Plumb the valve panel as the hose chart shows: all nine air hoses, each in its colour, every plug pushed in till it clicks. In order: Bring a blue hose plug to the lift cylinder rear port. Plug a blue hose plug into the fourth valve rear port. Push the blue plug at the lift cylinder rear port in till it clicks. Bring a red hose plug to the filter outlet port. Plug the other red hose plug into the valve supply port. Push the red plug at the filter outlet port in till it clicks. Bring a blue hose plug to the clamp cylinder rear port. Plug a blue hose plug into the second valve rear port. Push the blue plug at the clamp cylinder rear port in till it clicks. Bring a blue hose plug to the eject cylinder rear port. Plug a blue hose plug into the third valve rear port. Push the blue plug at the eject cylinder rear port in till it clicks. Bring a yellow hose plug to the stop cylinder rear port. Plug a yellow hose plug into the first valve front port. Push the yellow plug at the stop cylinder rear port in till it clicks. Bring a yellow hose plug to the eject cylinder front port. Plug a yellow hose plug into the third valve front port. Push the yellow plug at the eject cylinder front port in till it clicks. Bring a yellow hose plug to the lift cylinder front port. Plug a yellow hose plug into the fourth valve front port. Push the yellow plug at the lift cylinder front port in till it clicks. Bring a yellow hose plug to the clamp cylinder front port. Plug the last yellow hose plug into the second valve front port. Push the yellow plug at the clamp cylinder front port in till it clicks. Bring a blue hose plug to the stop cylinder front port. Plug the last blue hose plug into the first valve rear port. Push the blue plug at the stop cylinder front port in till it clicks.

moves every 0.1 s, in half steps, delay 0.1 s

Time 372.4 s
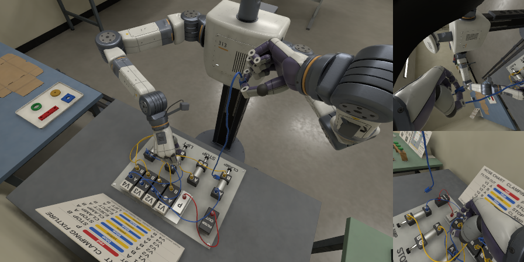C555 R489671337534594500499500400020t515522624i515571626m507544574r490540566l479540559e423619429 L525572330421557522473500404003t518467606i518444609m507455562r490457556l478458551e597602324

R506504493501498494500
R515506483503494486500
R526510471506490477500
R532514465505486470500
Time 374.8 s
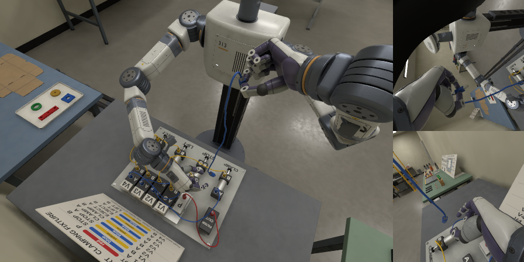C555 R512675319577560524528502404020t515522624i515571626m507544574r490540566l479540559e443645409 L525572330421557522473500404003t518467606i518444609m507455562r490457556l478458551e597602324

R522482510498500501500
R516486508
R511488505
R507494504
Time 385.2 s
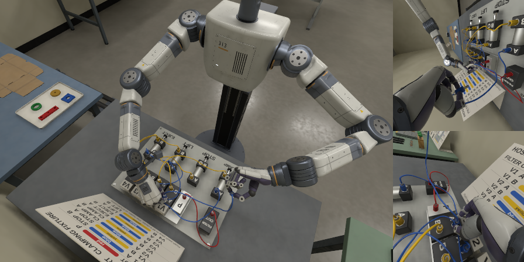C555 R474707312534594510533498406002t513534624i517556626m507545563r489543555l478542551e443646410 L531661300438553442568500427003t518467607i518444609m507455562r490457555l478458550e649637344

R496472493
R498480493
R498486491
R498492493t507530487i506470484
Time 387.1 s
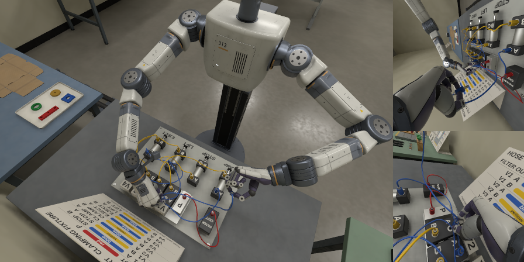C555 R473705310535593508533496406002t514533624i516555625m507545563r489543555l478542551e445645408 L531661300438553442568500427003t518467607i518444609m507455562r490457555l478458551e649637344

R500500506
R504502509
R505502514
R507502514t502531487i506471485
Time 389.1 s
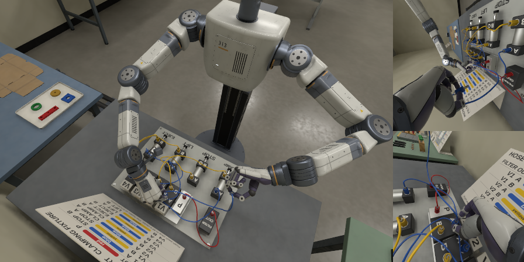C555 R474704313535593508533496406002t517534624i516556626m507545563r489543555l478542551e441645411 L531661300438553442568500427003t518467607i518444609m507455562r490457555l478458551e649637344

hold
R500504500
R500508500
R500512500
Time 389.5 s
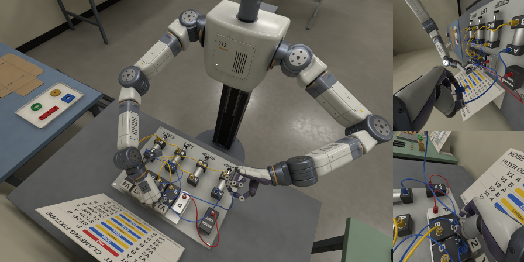C555 R474705312535593508533496406002t513534624i516556626m507545563r489543555l478542551e442645410 L531661300438553442568500427003t518467607i518444609m507455562r490457555l478458551e649637344

R500512500t507529488i506469483
R500514502
R500516502
R498520501
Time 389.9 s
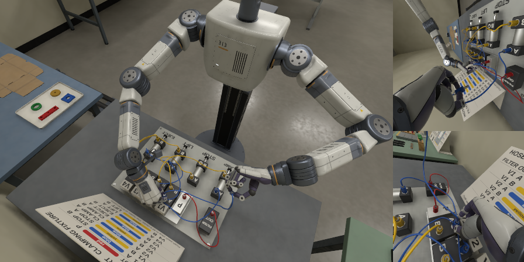C555 R474706312535593508533496406001t512534624i517555626m507545563r489543555l478542551e443646410 L531661300438553442568500427003t518467607i518444609m507455562r490457555l478458551e649637344

R498522501
Rt508530487i506470484
hold
hold
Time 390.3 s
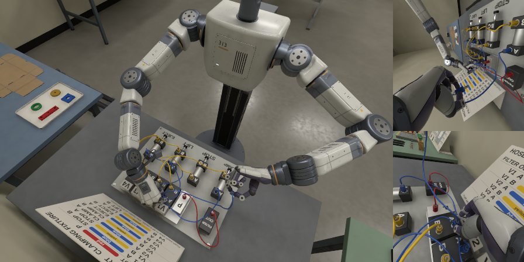C555 R474707312535593508533495406002t513533624i516555626m507545563r489543555l478542551e444647410 L531661300438553442568500427003t518467607i518444609m507455562r490457555l478458551e649637344

hold
R500508502
R501500502
R500492500
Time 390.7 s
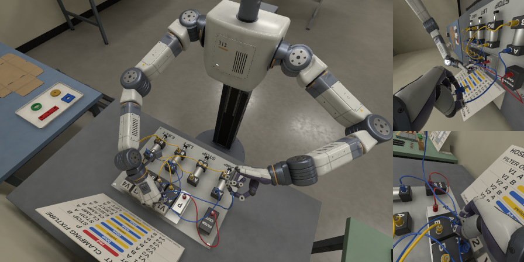C555 R474707312535593508533496406002t514533624i516555626m507545563r489543555l478542551e444647410 L531661300438553442568500427003t518467607i518444609m507455562r490457555l478458551e649637344

R500486500
R499478498
R499476498
R497482495
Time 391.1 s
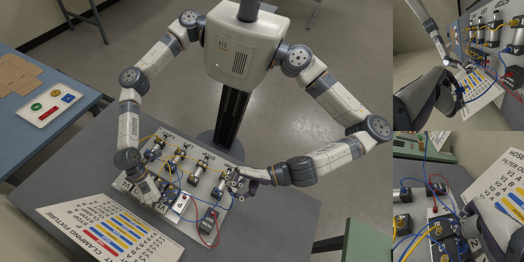C555 R474704312535593508533496406002t514533624i516555626m507545563r489543555l478542551e443646410 L531661300438553442568500427003t518467607i518444609m507455562r490457555l478458551e649637344

R496494493
R495500488
R494504490
R495508495
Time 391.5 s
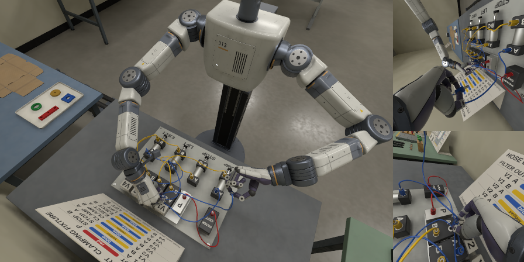C555 R473703310535593508533496406002t514533624i516555626m507545563r489543555l478542551e443645409 L531661300438553442568500427003t518467607i518444609m507455562r490457555l478458551e649637344

R499510498
R500510500
R502508500
R500506500
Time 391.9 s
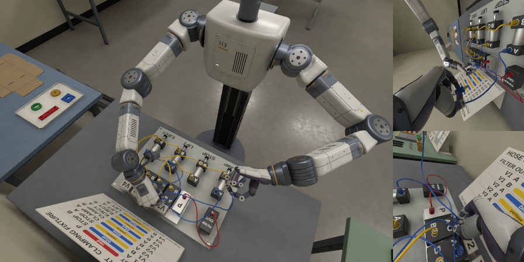C555 R472705310535593508533496406002t514533624i516555626m507545563r489543555l478542551e445645408 L531661300438553442568500427003t518467607i518444609m507455562r490457555l478458551e649637344

hold
hold
hold
R501502502
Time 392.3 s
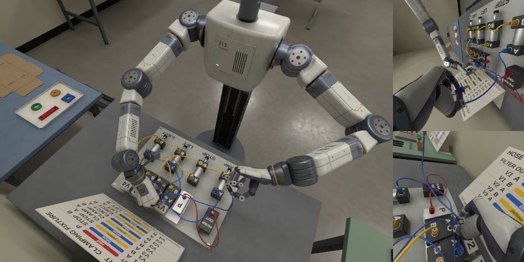C555 R472705310535593508533496406002t515533624i516555626m507545563r489543555l478542551e445646408 L531661300438553442568500427003t518467607i518444609m507455562r490457555l478458551e649637344

R502502507
R503502511
R505502514
R507502514
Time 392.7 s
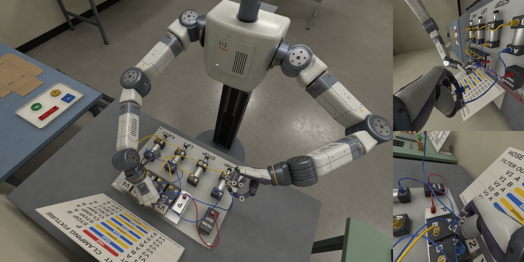C555 R473705311535593508533496406002t515533624i516555626m507545563r489543555l478542551e444646409 L531661300438553442568500427003t518467607i518444609m507455562r490457555l478458551e649637344

R507502514
R505500514e484492513
R506500516500500500500
R504500516
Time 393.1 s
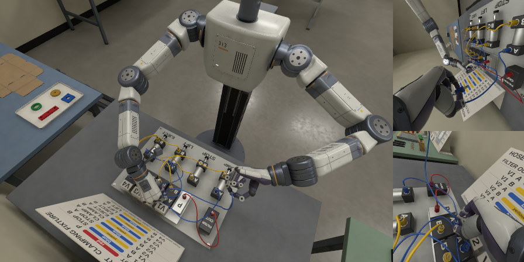C555 R474705313535593508533496406002t514533624i516555626m507545563r489543555l478542551e441646411 L531661300438553442568500427003t518467607i518444609m507455562r490457555l478458551e649637344

R506502516
R505502512
R504502507
hold
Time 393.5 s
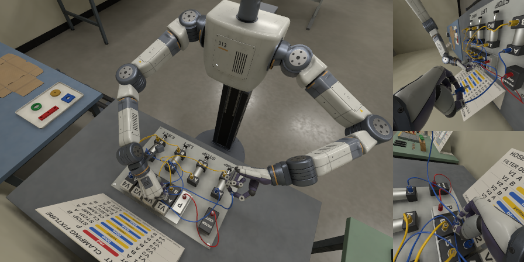C555 R475705316535594508532496405002t514533624i516555626m507545563r489543555l478542551e439645414 L531661300438553442568500427003t518467607i518444609m507455562r490457555l478458551e649637344

hold
Rt507531486i506471485
hold
hold
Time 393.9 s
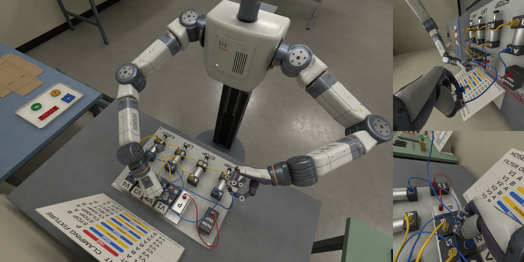C555 R475705317535594508532496405002t515533624i516555626m507545563r489543555l478542551e438645414 L531661300438553442568500427003t518467607i518444609m507455562r490457555l478458551e649637344

R500500494
R497498489
R496498483
R494498482
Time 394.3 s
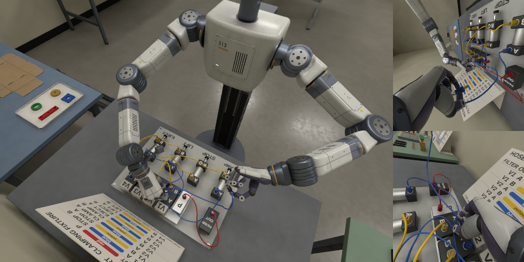C555 R475705316535593508533496406002t516533624i516555626m507545563r489543555l478542551e439645413 L531661300438553442568500427003t518467607i518444609m507455562r490457555l478458551e649637344

R494498482
R495498486
hold
R499500498
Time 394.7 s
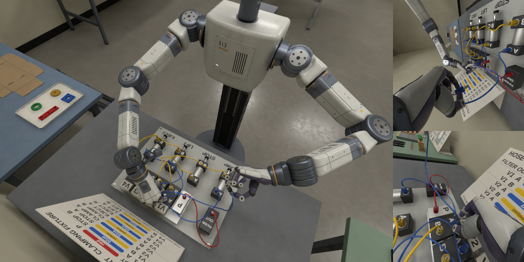C555 R474705312535593508532496406002t517533624i516556626m507545563r489543555l478542551e442645410 L531661300438553442568500427003t518467607i518444609m507455562r490457555l478458551e649637344

R500504500
R500506500t503530486i506470484
R500510500
R500512500
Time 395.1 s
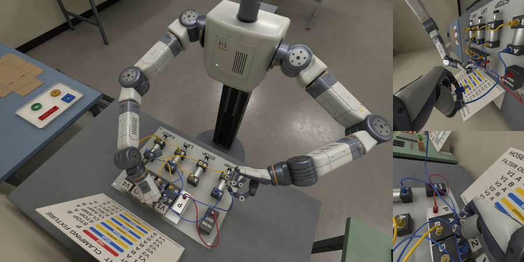C555 R474705312535593508533496406002t517533624i516556626m507545563r489543555l478542551e442645410 L531661300438553442568500427003t518467607i518444609m507455562r490457555l478458551e649637344

R500514502
R499516504
R499518504
R499520504
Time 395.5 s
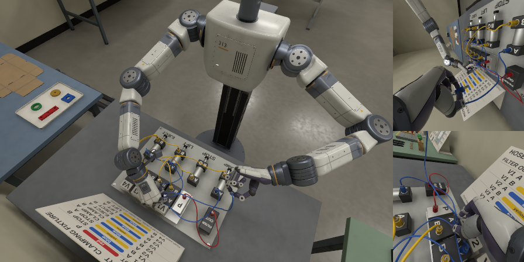C555 R474707312535593507532495405002t517534624i516556626m507545563r489543555l478542551e443646410 L531661300438553442568500427003t518467607i518444609m507455562r490457555l478458551e649637344

R498516501
hold
R499514504
Rt502530487
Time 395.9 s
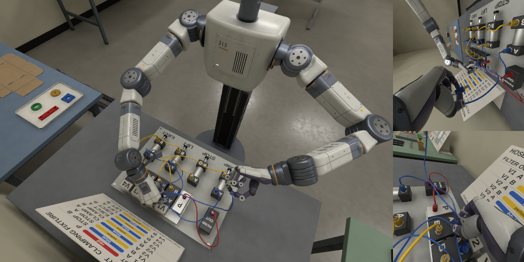C555 R474707312535593507532495406002t517534624i516556626m507545563r489543555l478542551e444647410 L531661300438553442568500427003t518467607i518444609m507455562r490457555l478458551e649637344

hold
R499510504
R500502502
R500494502
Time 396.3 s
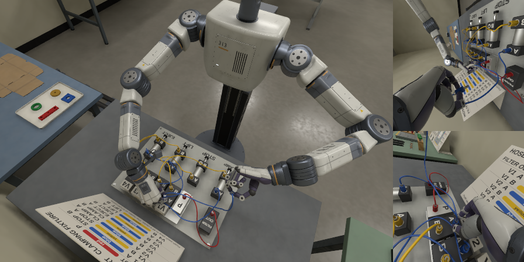C555 R474707312535593507532495405002t516534624i516556626m507545563r489543555l478542551e443647410 L531661300438553442568500427003t518467607i518444609m507455562r490457555l478458551e649637344

R500488500
R500484500
R500486500
R500490502
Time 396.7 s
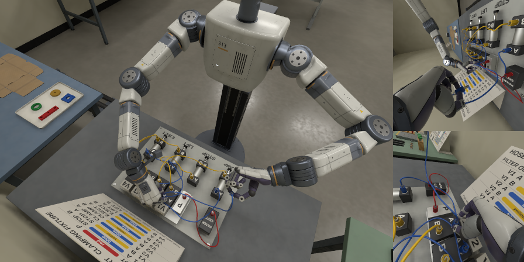C555 R474706312535593508532496405002t515533624i516556626m507545563r489543555l478542551e443646410 L531661300438553442568500427003t518467607i518444609m507455562r490457555l478458551e649637344

R501500504
R500504506
R502504509
R503502513
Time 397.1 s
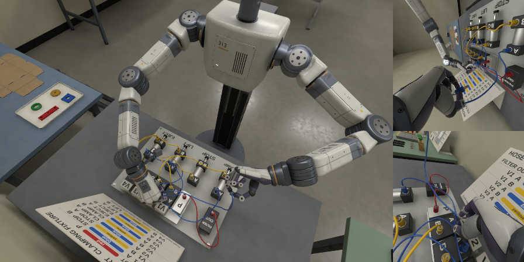C555 R474705313535593508532496405002t514534624i516556626m507545563r489543555l478542551e442646411 L531661300438553442568500427003t518467607i518444609m507455562r490457555l478458551e649637344

R504502517 Lt500495495
R504502517
R504502517
R502502517
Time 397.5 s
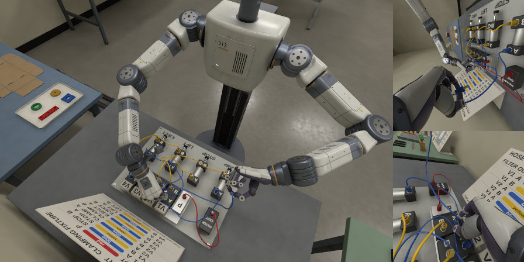C555 R475705316535594508532496406002t514534624i516556626m507545563r489543555l478542551e439646413 L531661300438553442568500427003t518467607i518444609m507455562r490457555l478458551e649637344

R502502515e486492513
R503502513
R501502511
hold
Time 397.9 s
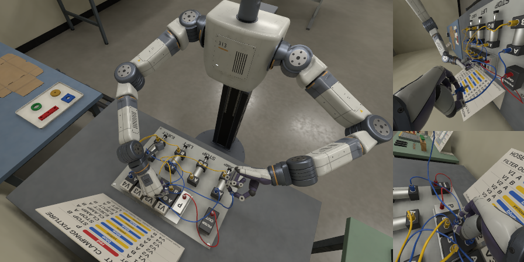C555 R475705319535594508532496405002t514534624i516556626m507545563r489543555l478542551e437645416 L531661300438553442568500427003t518467607i518444609m507455562r490457555l478458551e649637344

hold
hold
hold
R500500494t506530487
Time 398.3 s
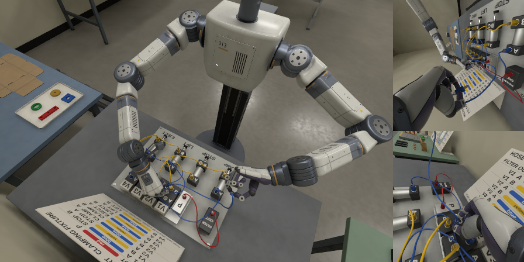C555 R475705319535593508532496405002t514534624i516556626m507545563r489543555l478542551e436645417 L531661300438553442568500427003t518467607i518444609m507455562r490457555l478458551e649637344

R497500481
R495500470
R494500466
R495500472
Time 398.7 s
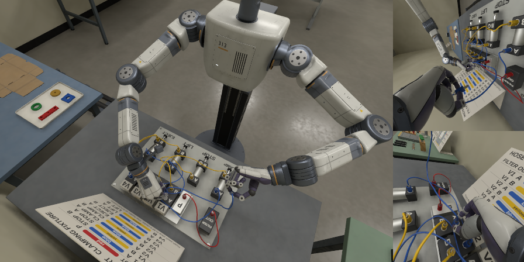C555 R474705315535593508533496406002t515533624i516556626m507545563r489543555l478542551e439645414 L531661300438553442568500427003t518467607i518444609m507455562r490457555l478458551e649637344

R496500484
R498502493
R500508498
R500514500
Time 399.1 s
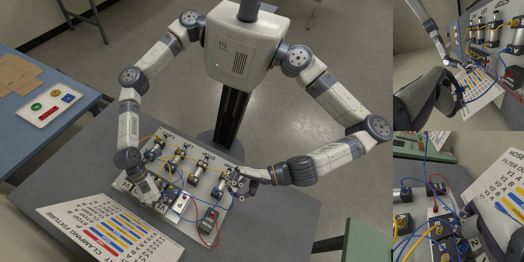C555 R474705312535593508533496406002t515533624i516556626m507545563r489543555l478542551e442645410 L531661300438553442568500427003t518467607i518444609m507455562r490457555l478458551e649637344

R498520501
R497526503
R497530503
R497530505
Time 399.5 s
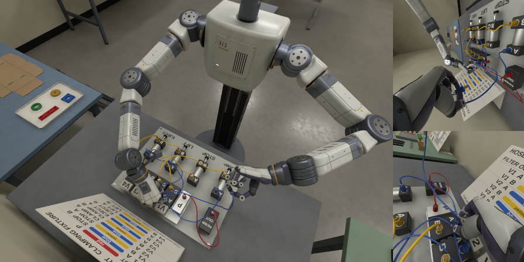C555 R474708312535593507532495406002t515533624i516555626m507545563r489543555l478542551e443647410 L531661300438553442568500427003t518467607i518444609m507455562r490457555l478458551e649637344

R499534506
R499538506t503530487
R499540506
R499536506t503531487i506469484
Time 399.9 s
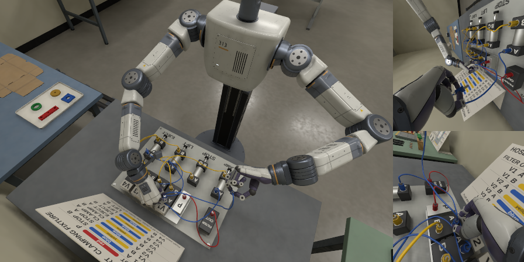C555 R474709312535593507532495405002t516534624i517555626m507545563r489543555l478542551e444648410 L532661300438553442568500427003t518467607i518444609m507455562r490457555l478458551e649637344

hold
R499530506
R499518504
R500514502
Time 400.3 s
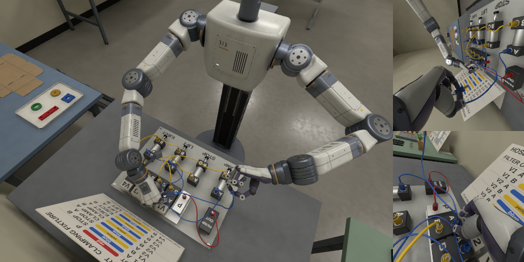C555 R474709312535593507532495406002t516534624i516556626m507545563r489543555l478542551e444648410 L532661300438553442568500427003t518467607i518444609m507455562r490457555l478458551e649637344

hold
hold
hold
hold
R499508504 Lt499494495i502511494
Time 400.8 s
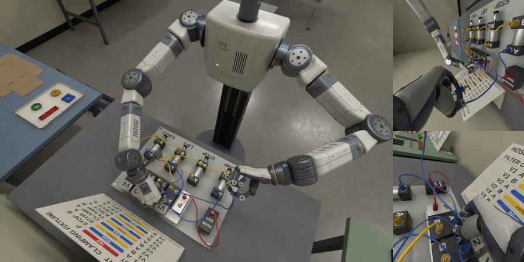C555 R474709312535593507532495406002t515534624i516556626m507545563r489543555l478542551e444648410 L531661300438553442568500427003t518467607i518444609m507455562r490457555l478458551e649637344

R499504504t502521492i504479490m500500502r500499502l500499501 Lt499492494i502513492
R500504502t501503498i501499497m500499507r501498506l501497503 Li503514492
Rt500490500i499513499m500500507r500499506l501498505 L498502501
R496500501t500488501i499516500m499499508r500498507 L492508506498498501500i500513492
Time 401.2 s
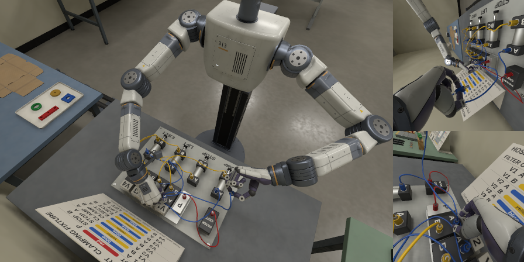C555 R474709312535593508532496406002t515534624i516557626m507545564r490542557l478541552e444648410 L531661300438553442568500427003t518467607i521444609m507455562r490457555l478458551e649637344

R492494498t500487501i499515501r500499505l500500502 L484516513498496501500
R487486495t500495500i500505500m500499504r500499503l500500502 L469530523495492503500
R483480494t500499500r500500502 L459542533493490502500
R481470493l500500502e494478499 L452548542493488504500
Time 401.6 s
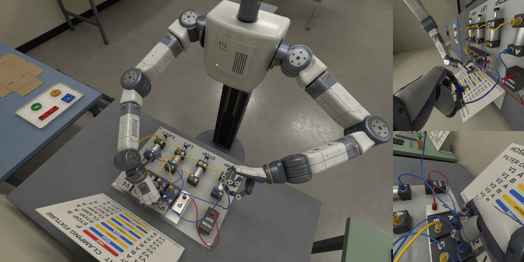C555 R472708312535593508532496405022t515521624i515573625m506543574r490540565l478540557e444647410 L528664302439552440570500429003t518467607i519444610m507455562r490457555l478458551e648639344

R481462495e490472498 L453546548492488506500
R484454500500498500500l501500501 L457544557492488506500t500491493i502515490e476564513
R489452510502494500500l501500501 L463540563490488508500t501488492i503517488e477600533
R494450517502492500500 L473538567490484508500t500492494i502514491e476618554
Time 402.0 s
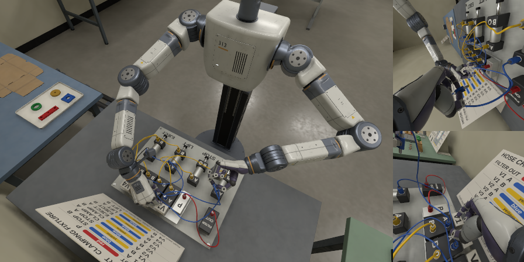C555 R469701311535593508533496406021t515522624i516572625m507543574r490540566l478540559e442643409 L519673311443546432576499435002t518467606i519444610m507455562r490457555l478458551e643646344

R497452534501484502500 L478536579488482507500t500491493i502515490e474628578
R499456551501478502500 L483534591487480509500t501488492i504517488e471632604
R503466561503474503500 L488534596485478509500t500491493i503515490e470626625
R504476559503476503500 L489534590485478509500t500488492i503517488e468610634
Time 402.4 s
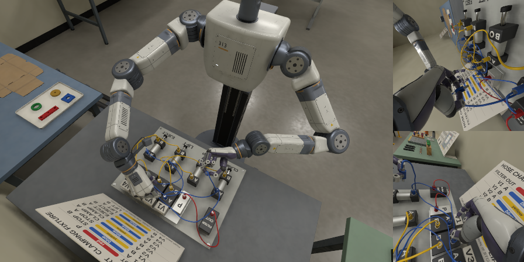C555 R468691317532594512542497409021t515522624i516572625m507543574r490540566l479540559e436638413 L514681327449538423583499444002t518467606i519444610m507455562r490457555l478458551e638671359

R505486545504480501500 L490536578488482507500t500491493i503515490e470586633
R505494530504486501500 L490542564490486506500t500492494e477562622
R503498513 L492544548493490502500i503514491e485538601
R501500504 L493550537496494501500e489526584
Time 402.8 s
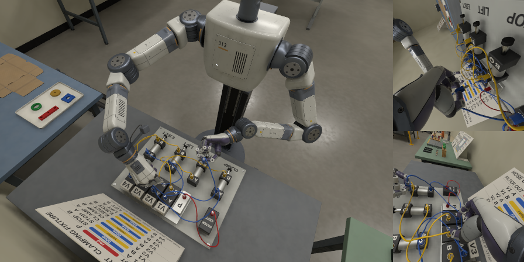C555 R468687327528594518554500416021t515522624i516572625m507543574r490540566l479540559e432636418 L512687343457529414589500455002t518467606i519444610m507455562r490457555l478458551e633689385

L496544526498496501500
L495538521498498501500
L497528514498498501500
L498520510
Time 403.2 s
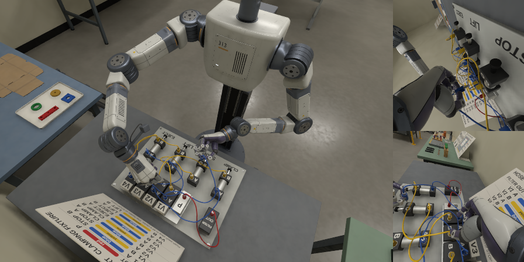C555 R468687328528594519555500417021t515522624i516572625m507543574r490540566l479540559e432636418 L511696349460526412591500459002t518467606i518444610m507455562r490457555l478458551e631693399

hold
L500502502
hold
hold
L497506505499500498500
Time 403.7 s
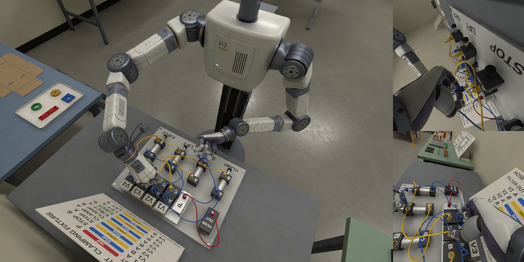C555 R468687328528594519555500417021t515522624i516572625m507543574r490540566l479540559e432636418 L511699350461526412591500459002t518467606i518444610m507455562r490457555l478458551e630694403

L493512511498500493500
L490518514498500493500
L491520512498500493500
L496520509
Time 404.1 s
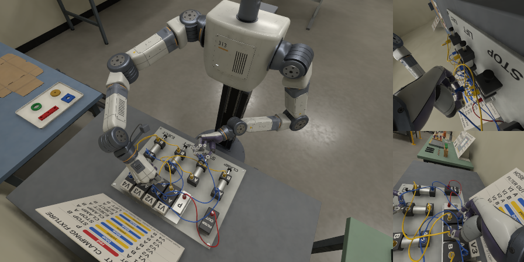C555 R468687328528594519555500417021t515522624i516572625m507543574r490540566l479540559e432636418 L509701352461526411591496459002t518467606i518444610m507455562r490457555l478458551e629695404

L499518504
L500518500
L500516498
hold
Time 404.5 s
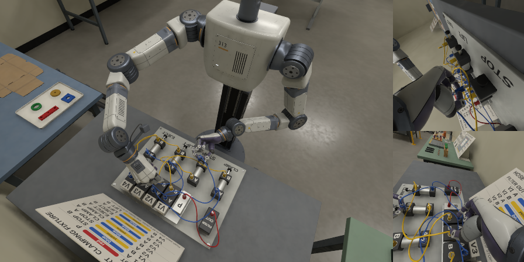C555 R468687328528594519555500417021t515522624i516572625m507543574r490540566l479540559e432636418 L509705353462526411591494459002t518467606i518444610m507455562r490457555l478458551e628695406

hold
L499500498
L496500493
L493500488
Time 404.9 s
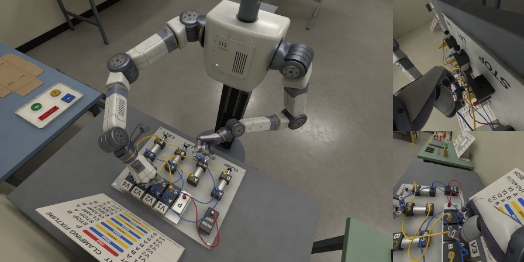C555 R468687328528594519555500417021t515522624i516572625m507543574r490540566l479540559e432636418 L509706353462526411591494459002t518467606i518444610m507455562r490457555l478458551e628695406

L489500485
L489500485
L489500485
L491500487t499493495i503515490
